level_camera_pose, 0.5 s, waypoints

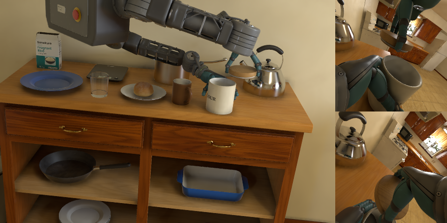R 347 518 1685, 2 99 -12, 100 -3 -6, 96, tips 15 -15 120, 21 111 120, 4 108 124, -13 107 122. L 269 617 1662, 11 52 -85, -99 1 -12, 96, tips 15 26 115, 21 -114 120, 4 -106 125, -12 -104 121. Base. Camera 1595, 3 39 92, 100 -8 0
R587629671502599488600497494096t500500500i500500500m500500500r500500500 L567654666511552415401501488096t500500500i500500500m500500500r500500500 B500500500

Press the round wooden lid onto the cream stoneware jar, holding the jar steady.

R570632667503599488600497500094t499504501i500499501m500494501r500498501 L567654666511552415401501487096t500492503i500507503m500506501r500501500
